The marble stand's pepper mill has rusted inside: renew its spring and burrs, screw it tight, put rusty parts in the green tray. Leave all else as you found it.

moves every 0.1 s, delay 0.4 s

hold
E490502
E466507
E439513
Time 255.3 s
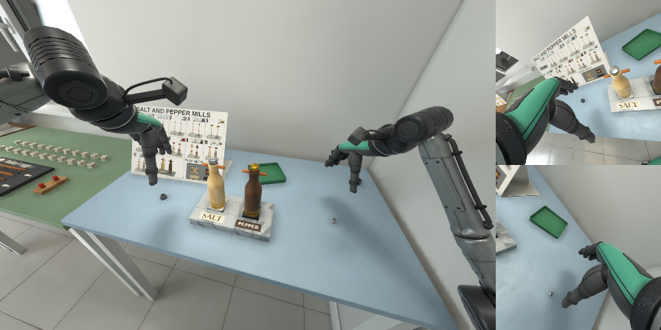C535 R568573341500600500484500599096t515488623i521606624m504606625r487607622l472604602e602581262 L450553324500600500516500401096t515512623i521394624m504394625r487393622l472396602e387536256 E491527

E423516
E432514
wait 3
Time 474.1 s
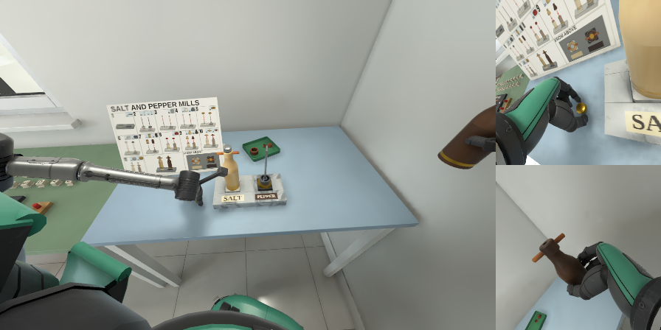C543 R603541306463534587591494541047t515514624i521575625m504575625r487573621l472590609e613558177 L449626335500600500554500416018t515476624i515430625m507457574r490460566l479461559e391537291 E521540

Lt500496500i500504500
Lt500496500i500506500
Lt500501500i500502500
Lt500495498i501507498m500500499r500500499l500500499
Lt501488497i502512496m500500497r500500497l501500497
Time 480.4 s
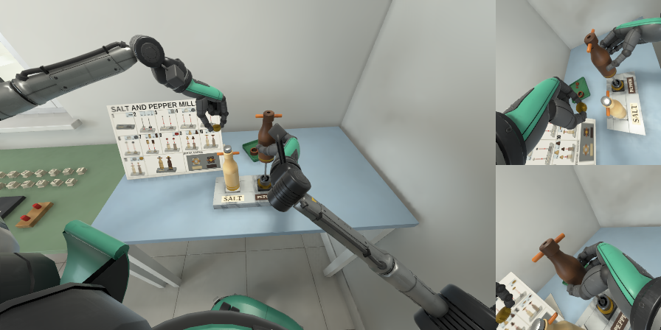C543 R512571346450536579584496555047t515514624i521575625m504575625r487573621l472590609e578587246 L474561354500600501416501446009t515470624i515435626m507455563r490457556l478459551e389527289 E521540

hold
hold
R501500500
R501501500
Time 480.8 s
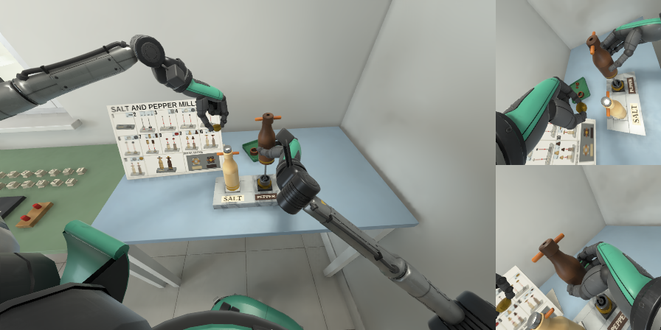C543 R512573345444536575579495561046t515514624i522576626m503575625r487573622l472590609e582586244 L474561354500600501416501446009t515470624i515435626m507455563r490457556l478459551e389527289 E521540

R500503500
R500504499
R499505499
R500506500
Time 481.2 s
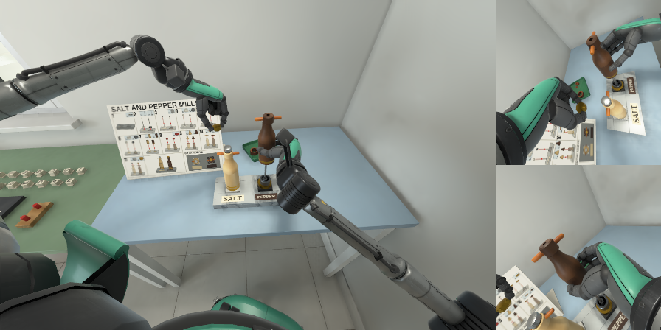C543 R513573346445536575579495561046t515514624i522576626m503575625r487573622l472590609e582586244 L474561354500600501416501446009t515470624i515435626m507455563r490457556l478459551e389527289 E521540

R500506500
R500505500
R500505499
R500505499
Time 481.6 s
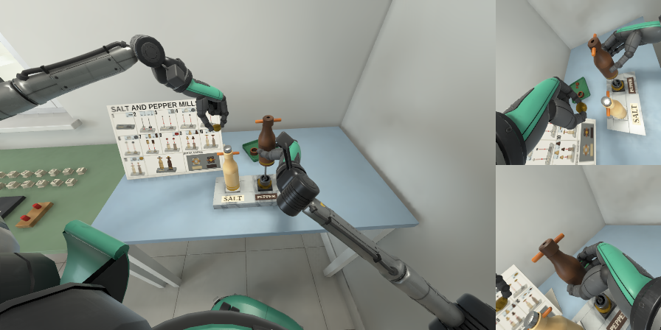C543 R513575345445536575579495561046t515514624i522576626m503575625r487573622l472590609e582587243 L474561354500600501416501446009t515470624i515435626m507455563r490457556l478459551e389527289 E521540

R500506499
R500506500
R500506500
R500505500
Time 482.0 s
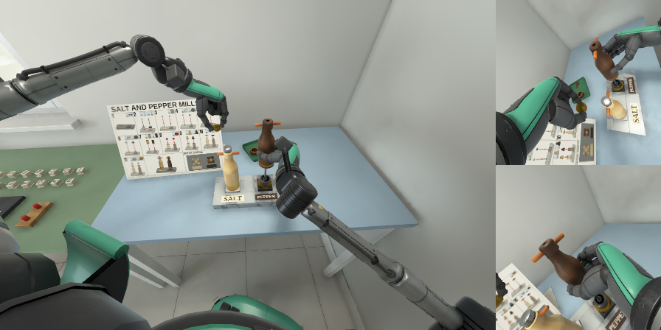C543 R513577346445536575579495561046t515514624i522576626m503575625r487573622l472590609e582588242 L474561354500600501416501446009t515470624i515435626m507455563r490457556l478459551e389527289 E521540

R500505499
R500505499
R500506500
R500506500
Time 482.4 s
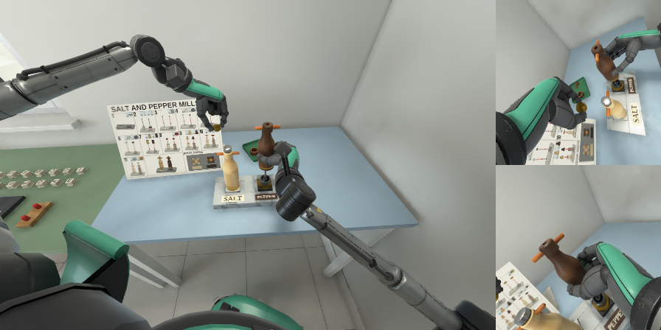C543 R513580346445536575579495561046t515514624i522576626m503575625r487573622l472590609e582588241 L474561354500600501416501446009t515470624i515435626m507455563r490457556l478459551e389527289 E521540

R500506500
R500506499e501500500
R500505500e501499501
R500505500t500518497i499489498m501495499
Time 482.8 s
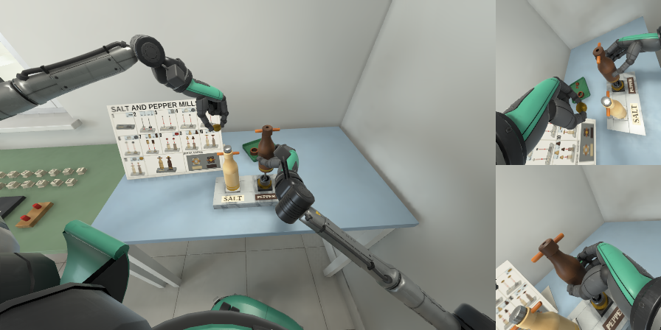C543 R513582346445536575579495561046t515514624i522576626m503575625r487573622l472590609e581589240 L474561354500600501416501446009t515470624i515435626m507455563r490457556l478459551e389527289 E521540

R500505500499500500500
R500507499
R500506500
R500506500
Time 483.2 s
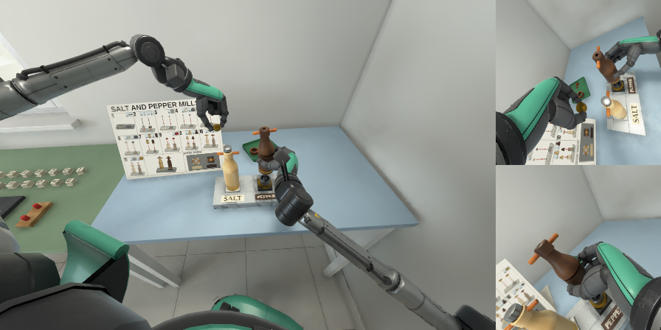C543 R513585346445536575579495561046t515514624i522576626m503575625r487573622l472590609e582589240 L474561354500600501416501446009t515470624i515435626m507455563r490457556l478459551e389527289 E521540

R500505500
R499505499
R500505499
R500506500
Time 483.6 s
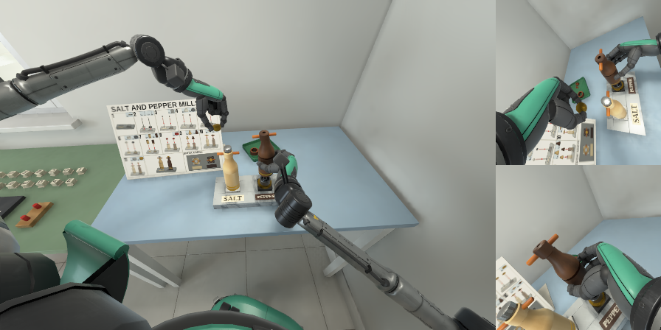C543 R513587346445536575579495561046t514514624i521575626m504576625r487573622l472590609e581590239 L474561354500600501416501446009t515470624i515435626m507455563r490457556l478459551e389527289 E521540

R500506500
R500506500
R500505499t502518497
R500505499
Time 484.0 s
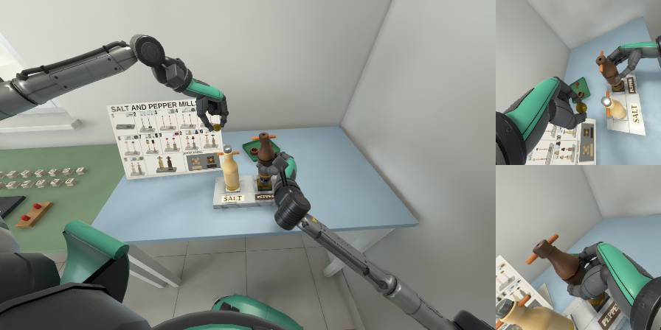C543 R513590345445536575579495561046t514514624i521575626m504576625r487573622l472590609e581590238 L474561354500600501416501446009t515470624i515435626m507455563r490457556l478459551e389527289 E521540

R500505500
R500505500
Re501499501
hold
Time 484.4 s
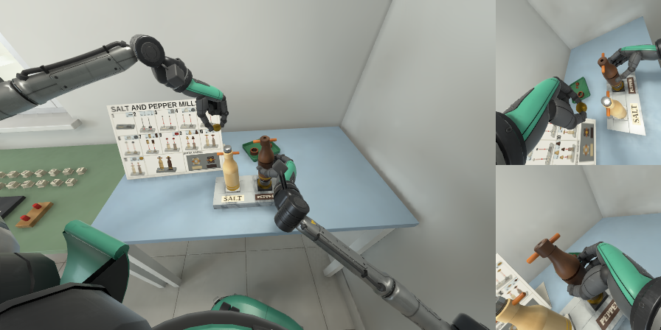C543 R513592345445536575579495561046t514514624i521575626m504576625r487573622l472590609e581591237 L474561354500600501416501446009t515470624i515435626m507455563r490457556l478459551e389527289 E521540

R500500500
hold
hold
hold
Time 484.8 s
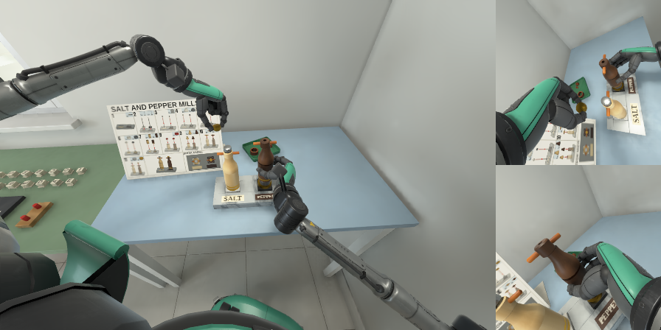C543 R513594346445536575579495561046t515514624i521576626m504576625r487573622l472590609e581592237 L474561354500600501416501446009t515470624i515435626m507455563r490457556l478459551e389527289 E521540

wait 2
R500498500
R500496500
R500495500
R500496500
R500496500
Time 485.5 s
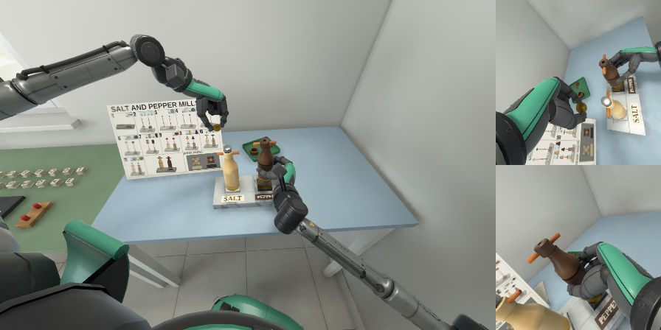C543 R513594346445536575579495561046t515514624i521576626m504575625r487573622l472590609e581591237 L474561354500600501416501446009t515470624i515435626m507455563r490457556l478459551e389527289 E521540

R500496500
R500495499
R500496499
R500497500
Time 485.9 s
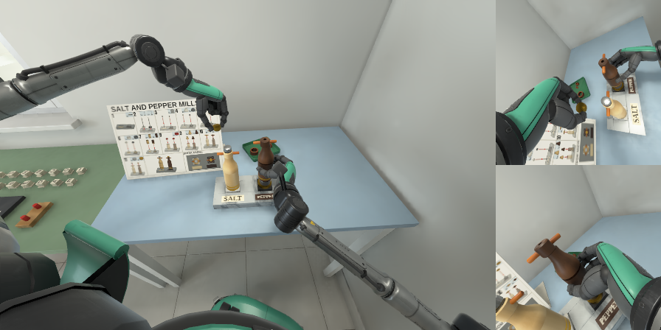C543 R513593346445536575579495561046t515514624i521575626m504576625r487573622l472590609e581591237 L474561354500600501416501446009t515470624i515435626m507455563r490457556l478459551e389527289 E521540

hold
hold
hold
hold
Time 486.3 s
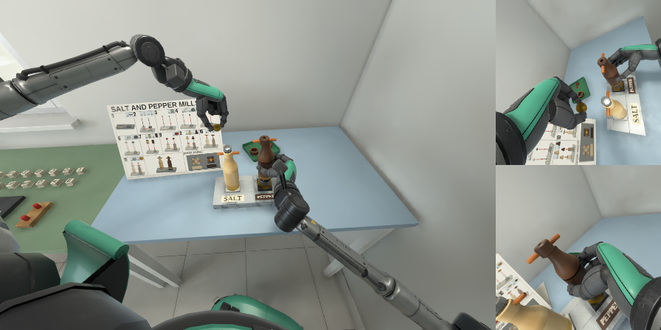C543 R513592345445536575579495561046t515514624i521576626m504576625r487573622l472590609e581591237 L474561354500600501416501446009t515470624i515435626m507455563r490457556l478459551e389527289 E521540

L498500498500494500500
L496501496499487500500
L493502494499479500500
L491503493500473500500
L491505492500469500500
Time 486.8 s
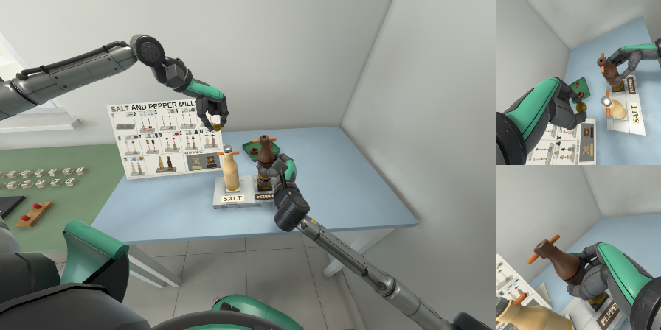C543 R513591346445536575579495561046t515514624i521575626m504576625r487573622l472590609e581591238 L474561354500600501416501446009t515470624i515435626m507455563r490457556l478459551e389527289 E521540

L491506491500467500500
L490508491500467501500
L489510491500467501500
L489512491499467500500
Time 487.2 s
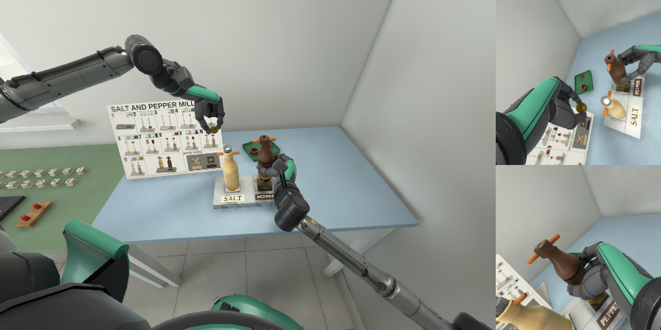C543 R513591346445536575579495561046t515514624i521575626m504576625r487573622l472590609e581591238 L471562352500600500433500426009t515470624i515435626m507455563r490457556l478459551e387528286 E521540

L489515490499467500500
L487519489499467501500
L485524487499467501500
L483532485499468501500
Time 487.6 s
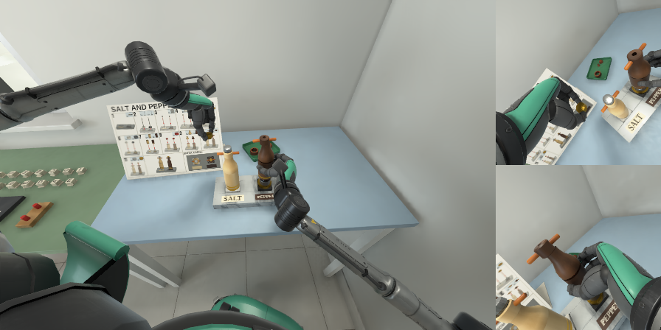C543 R513591346445536575579495561046t515514624i521575626m504576625r487573622l472590609e581591238 L467565349500600500473501404009t515470624i515435626m507455563r490457556l478459551e386529284 E521540

L481541484499470501500
L480549483499476501500
L481553484500483500500e497507497
L483556485500491500500
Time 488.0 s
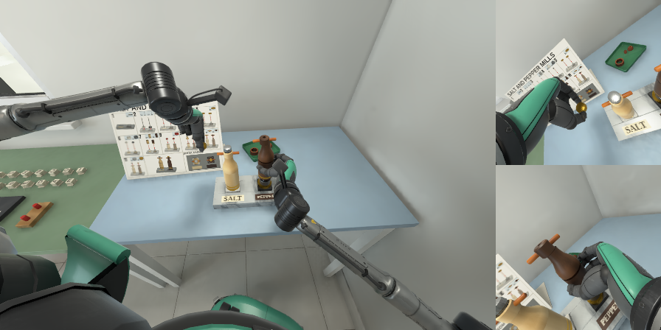C543 R513591346445536575579495561046t515514624i521575626m504576625r487573622l472590609e581591238 L462573345501600500519500402009t515470624i515435626m507455563r490457556l478459551e387530286 E521540

L485557487500496500500
L489558489
L492556493
L497545497
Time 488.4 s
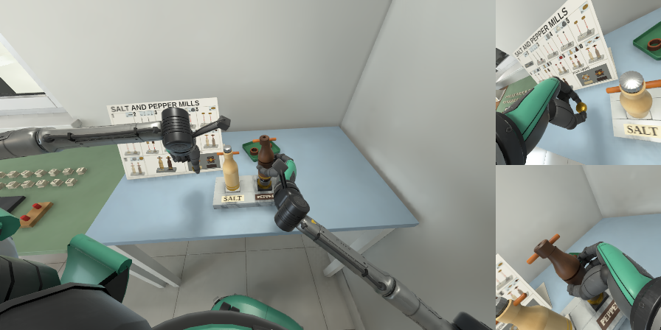C543 R513591346445536575579495561046t515514624i521575626m504576625r487573622l472590609e581591237 L454591338500600500551500414009t515470624i515435626m507455563r490457556l478459551e387533286 E521540

L499533499
L500516500
Rt503518497i499489498 L500506499
hold
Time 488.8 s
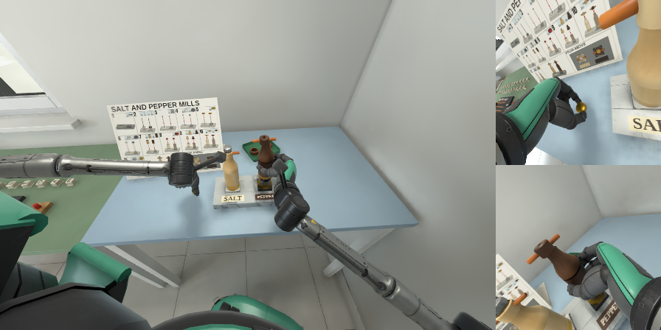C543 R513591346445536575579495561046t515514624i521576626m504576625r487573622l472590609e581591238 L450615334500600500554500416009t515470624i515435626m507455563r490457556l478459551e387537286 E521540

hold
L500499500
L500500500
L500502500
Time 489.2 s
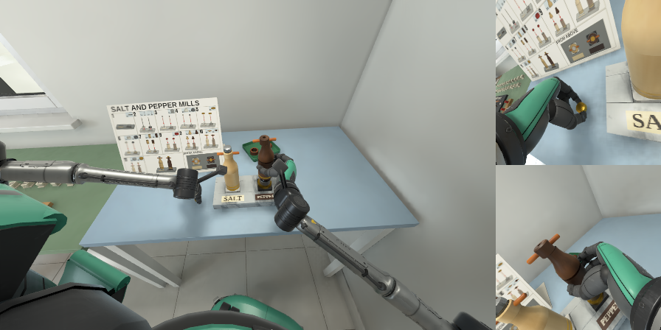C543 R513591346445536575579495561046t515514624i521576626m504575625r487573622l472590609e581591237 L449624334500600500553500416009t515470624i515435626m507455563r490457556l478459551e389539289 E521540

L500505500
Rt501518497 L500506500e504498505
L500506500e504498505
L500505500e502499503
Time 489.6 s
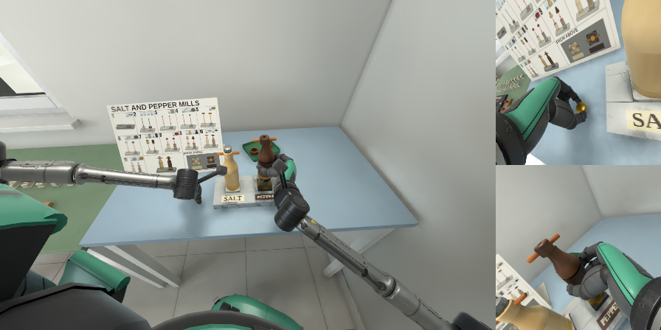C543 R513591346445536575579495561046t516514624i520576626m504575625r487572622l472590609e581591238 L449624334500600500553500415009t515470624i515435626m507455563r490457556l478459551e389539289 E521540

L500499500
hold
hold
hold
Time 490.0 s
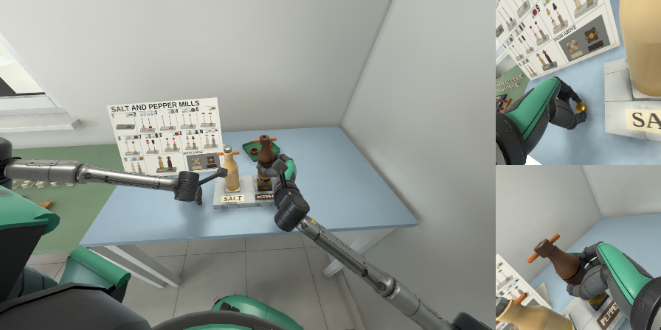C543 R513591346445536575579495561046t516514624i520576626m504575625r487572622l472590609e581591238 L449626334500600500554500416009t515470624i515436625m507455563r490457556l478459551e390538290 E521540

Rt500518497
hold
Lt501487496i502513496
Lt501495499i501506499
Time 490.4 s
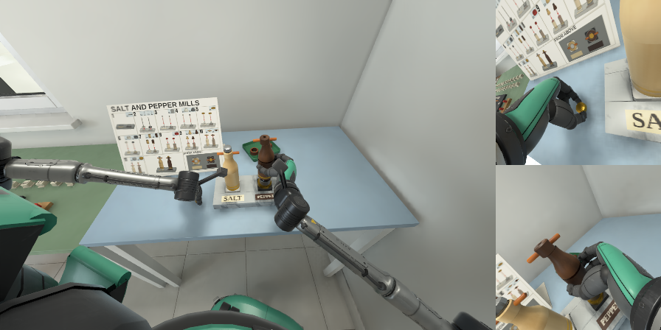C544 R513591346445536575579495561046t516514624i520576626m504575625r487572622l472590609e581591237 L449626334500600500553500416009t515470624i515435626m507455563r490457556l478459551e390538290 E521540

Lt500501500i500499500
Lt500501500i500499500
Lt500501500i500498500
Lt500502500i500498500
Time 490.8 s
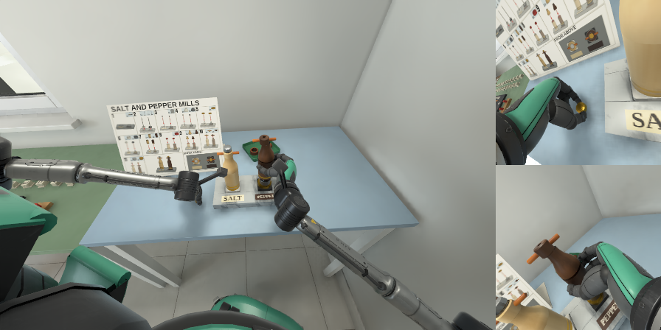C543 R513591346445536575579495561046t515514624i520576626m504575625r487573622l472590609e581591238 L449626334500600500553500415009t515470624i515435626m507455563r490457556l478459551e390538290 E521540

Lt500504500i500496500
Lt500510500i500492500m500501505r500501502l501502503
Lm500500506r500502506l501502505
Lm499500506r500501504l500501504
Lm499500506r500503504l500500502
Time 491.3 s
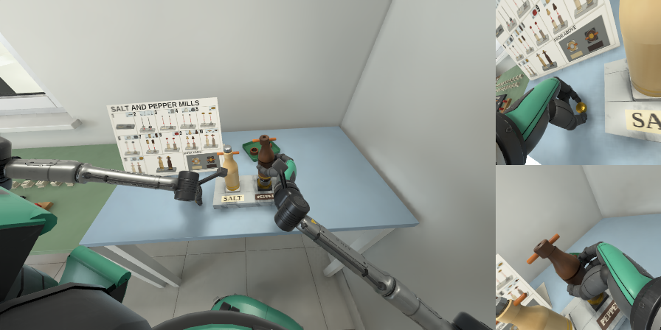C543 R513591346445536575579495561046t515514624i520576626m504575625r487573622l472590609e581591238 L449626334500600500553500415014t515473624i515432626m507455563r490457556l478459551e390538290 E521540

Lr500502504l500500502
Lm500500503
L500491499l500500502
L500480500m500500501r500499502l500500502
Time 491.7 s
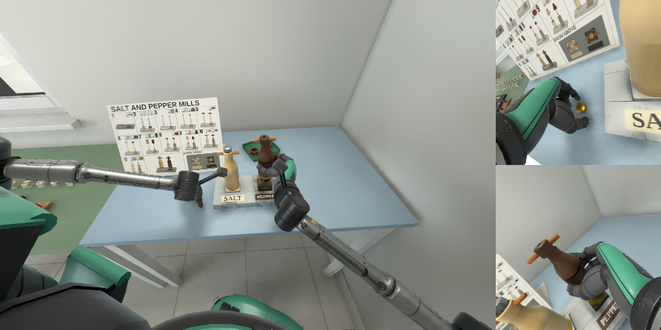C543 R513591346445536575579495561046t515514624i520576626m504575625r487573622l472590609e581591238 L449626334500600500553500415026t515482624i515425626m506456570r490459561l478460555e390538290 E521540

L504464501
L508452502
L515444503l501500501
L520443504
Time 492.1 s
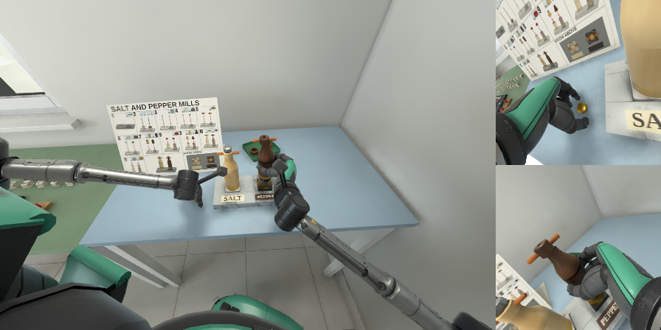C544 R513591346445536575579495561046t515514624i520576626m504575625r487573622l472590609e581591237 L449623334501600500553500415027t515482624i515424626m506456574r490461564l478461558e390538290 E521540

L524443505
L524443506e514483518
L525444506
L526444506500501500500
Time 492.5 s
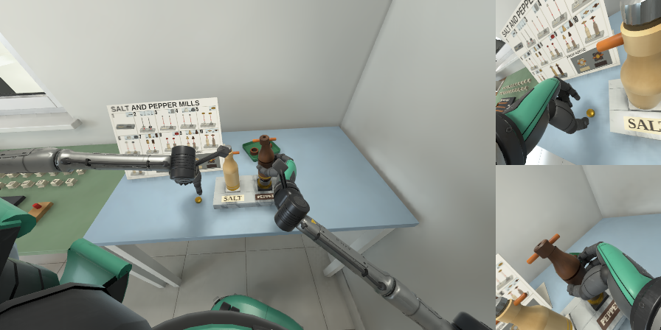C543 R513591346445536575579495561046t515514624i520576626m504575625r487573622l472590609e581591238 L453604335501600500554500416027t515482624i515424626m506456574r490460566l479461559e388535287 E521540

L528447506499503501500
L531448507500504501500
L535451508500506500500e528477520
L539454508500509500500e530474518
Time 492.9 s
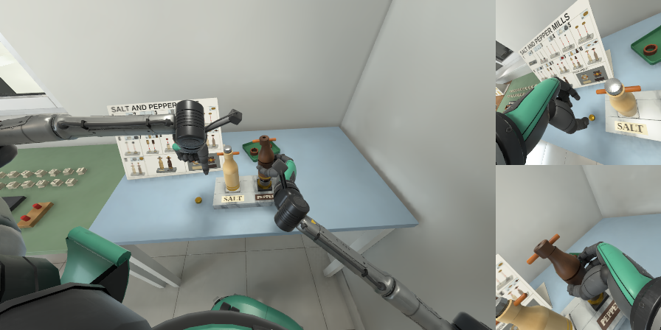C543 R513592346445536575579495561046t515514624i520576626m504575625r487573622l472590609e581591238 L463582337501600500553500416027t515482624i515424626m506456574r490460566l479461559e393529293 E521540

L545461509500513500500
L550469510500516499500
L553483511500520499500
L554495512500522499500
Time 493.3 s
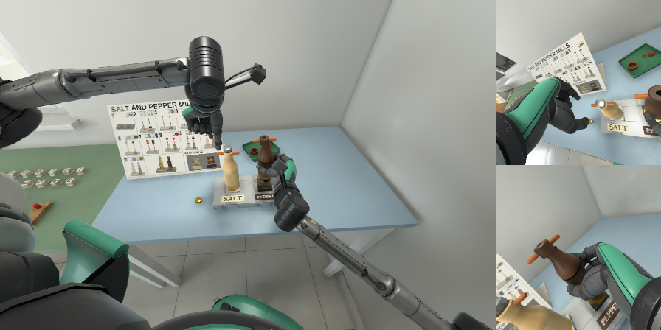C544 R513591346445536575579495561046t515514624i520576626m504575625r487573622l472590609e581591237 L476561340500600500548500412027t515482624i515424626m506456574r490460566l479461559e403521302 E521540

L547506510501521500500e526499511
L536514508501517499500e518501507
L521519505501511499500
L510523502
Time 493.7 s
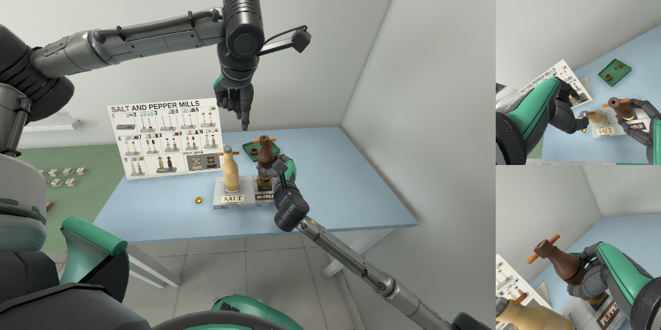C543 R513592346445536575579495561046t515514624i520576626m504575625r487573622l472590609e581591238 L496551344500600499525499403027t515482624i515424626m506456574r490460566l479461559e417514309 E521540

L502518500500502499500
hold
hold
L500500500
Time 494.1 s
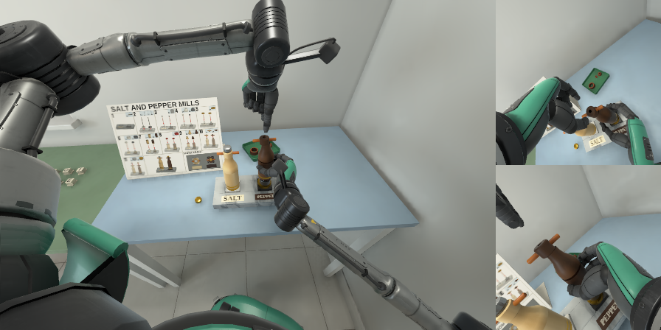C544 R513591346445536575579495561046t515514624i520576626m504575625r487573622l472590609e581591238 L509556347499600499505499400027t515482624i515424626m506456574r490460566l479461559e425513312 E521540

hold
hold
hold
L499505500499501500500
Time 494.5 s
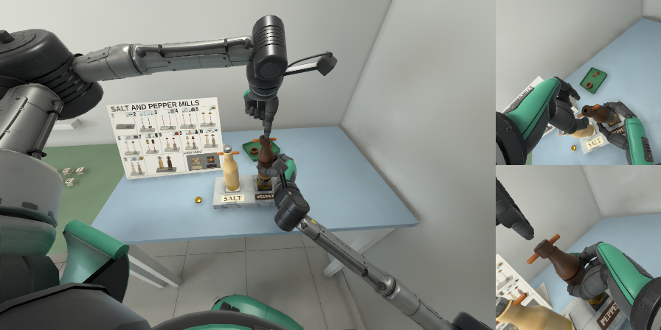C543 R513591346445536575579495561046t515514624i520576626m504575625r487573622l472590609e581591238 L510559347500600499504499400027t515482624i515424626m506456574r490460566l479461559e425515313 E521540

L498510500497502499500
L498513500497502499500
L499513500498501499500
L500513500499501499500
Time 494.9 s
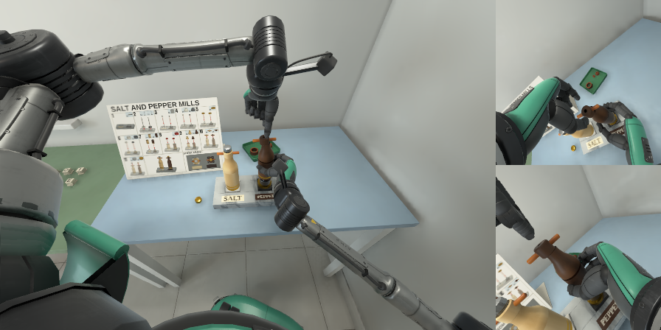C544 R513591346445536575579495561046t515514624i520576626m504575625r487573622l472590609e581591238 L510559347500600499504499400027t515482624i515424626m506456574r490460566l479461559e425516313 E521540

L500513500
L500508500
hold
L500500499
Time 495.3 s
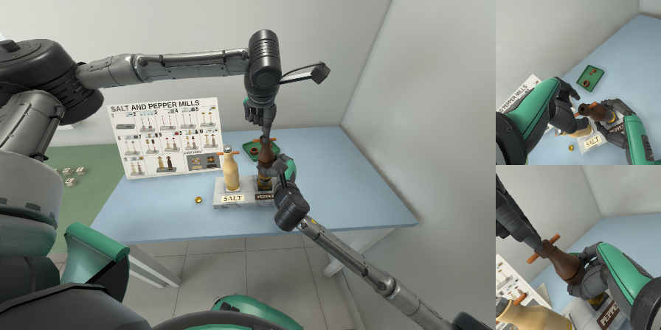C544 R513591346445536575579495561046t515514624i520576626m504575625r487573622l472590609e581591238 L509565347501600496502496400027t515482624i515424626m506456574r490460566l479461559e424518313 E521540

hold
hold
hold
hold
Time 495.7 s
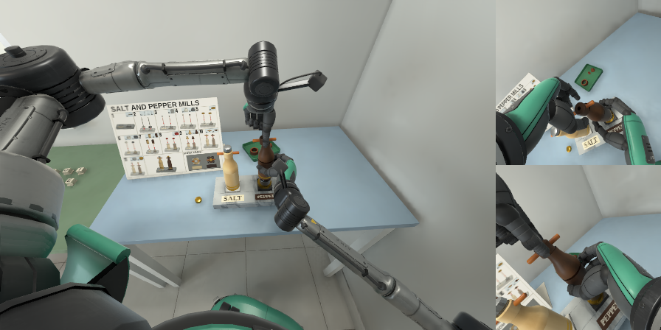C544 R513591346445536575579495561046t515514624i520576626m504575625r487573622l472590609e581591238 L509567347502600496501496400027t515482624i515424626m506456574r490460566l479461559e423520313 E521540

hold
Lt500495500i500507500
hold
Lt500495500i500507500
Lt500496500i500507500
Lt500496500i500507500
Lt500496500i500507500
Lt500498500i500505499
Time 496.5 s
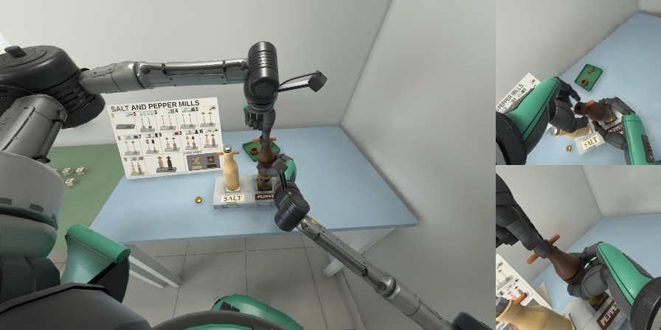C543 R513591346445536575579495561046t515514624i520576626m504575625r487573622l472590609e581591238 L509568347502600496501496400021t515479624i515429626m506456574r490460566l479461559e423520313 E521540

Lt501492498i501509497m500500499r500500499l500500499
Lt501487497i502513496m500500497r500500497l500500497
Lt501485496i502513496
Lt501484496i502514496m500500497r500500497l501500497
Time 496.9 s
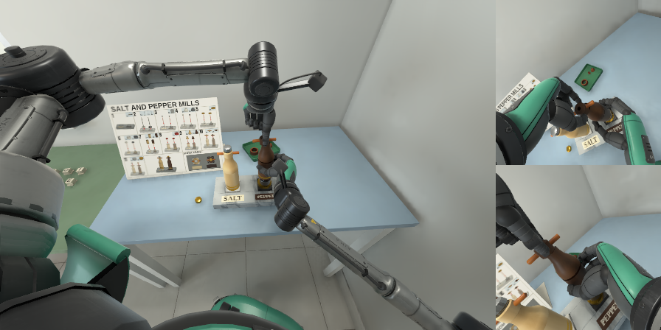C543 R513591346445536575579495561046t514514624i520576626m504575625r487573622l472590609e581591238 L509568347502600496501496400015t515476625i515435627m506456574r490460566l479461559e423520313 E521540

Lm500500497r500500497
Lt501486497m500500497l500499498
Lm500500497r500500497l500500498
hold
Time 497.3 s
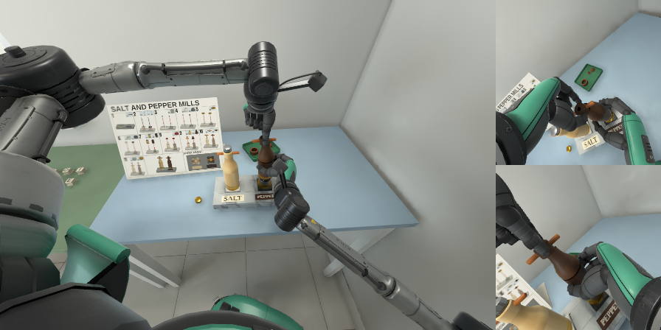C543 R513591346445536575579495561046t514514624i520576626m504575625r487573622l472590609e581591238 L509568347502600496501496400014t515475624i515437626m506456572r490460563l479460557e423520313 E521540

L500499500m500500497r500499497l500499498
L502497500500499502500
L504496500500499503500m500500497l500499498
L506497500501499504500m500500497r499499499
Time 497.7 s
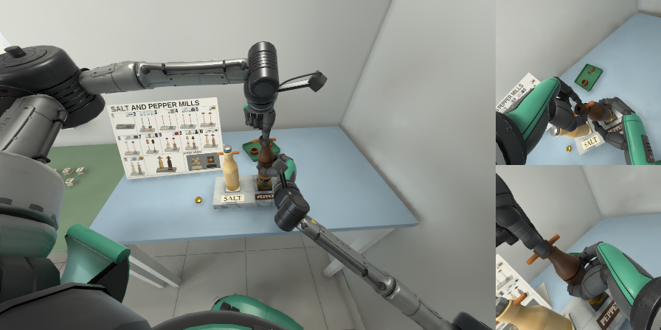C543 R513591346445536575579495561046t514514624i520576626m504575625r487573622l472590609e581591238 L509568347502600496501496400014t515475624i515437626m506456568r491460560l479460554e423520313 E521540

L507498500501499503500
L505499499
L502499500500500501500m500499500r500499499l500499499
hold
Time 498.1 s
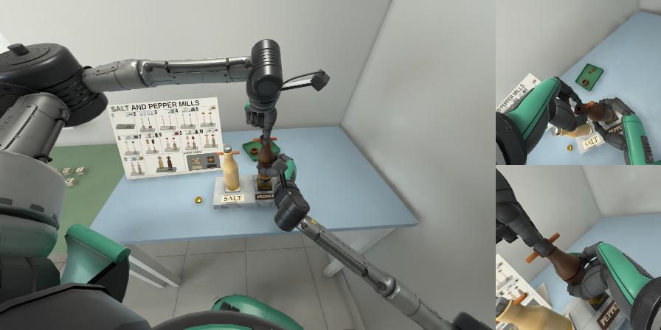C543 R513591346445536575579495561046t514514624i520576626m504575625r487573622l472590609e581591238 L510567347500600496502496400014t515475624i515437626m506456565r491459558l479459552e425519314 E521540

hold
L500500499
hold
hold
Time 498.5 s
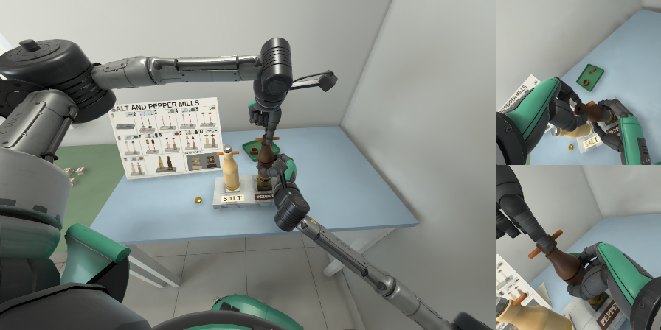C543 R513591346445536575579495561046t514514624i520576626m504575625r487573622l472590609e581591238 L512566347497600496503496400014t515475624i515437626m506456563r490458557l478459551e428518314 E521540

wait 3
R500500500501500500500
R500500500502500500500
R501502499502500500500
R501504499
R500505500
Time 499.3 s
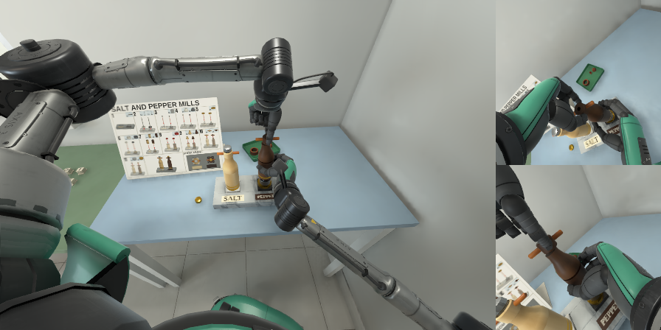C543 R513591346445536575579495561046t514514624i520576626m504575625r487573622l472590609e581591238 L512567347497600496503496400014t515475624i515437626m506455563r490458556l478458551e428518314 E521540

R500505500
R500506500
R500506499
R500506499
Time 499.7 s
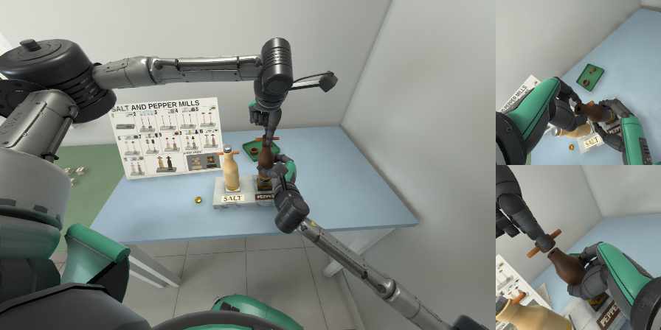C544 R513592345445535576579494561046t514514624i520576626m504575625r487573622l472590609e581591237 L512567347497600496503496400014t515475624i515437626m506455563r490458556l478458551e428518314 E521540

R500505499
R500505500
R500505500
R500506500
